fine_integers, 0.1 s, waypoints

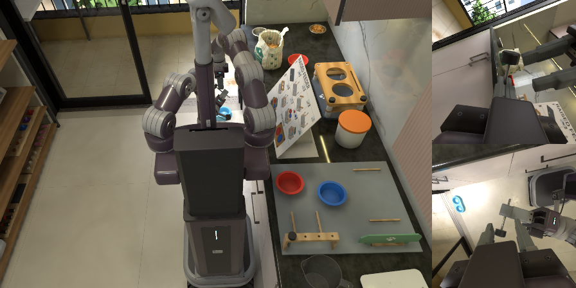R 534 -57 114, 2 -5 -100, -100 1 -2, 46. L 529 -78 52, 87 -48 0, -23 -42 88, 4. Base. Camera -829 -28 1260, 64 1 -77, -4 -100 -4
53385,-5731,11399,21868,-22180,778,4604,52947,-7753,5218,16422,4738,12080,443,0,0,0

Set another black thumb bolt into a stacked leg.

53305,-5915,11952,23416,-20308,1014,4604,52980,-7723,5214,17425,2655,13956,0,-71,0,-1
